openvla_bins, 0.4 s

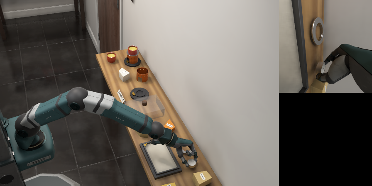R 236 313 1429, 39 92 3, 82 -36 45, 20, tips 15 23 125, 15 71 125, 6 44 68. Camera 1212, 4 -75 -67

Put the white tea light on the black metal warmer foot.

102 61 143 129 114 117 13 128 128 128 128 128 128 128 129 127
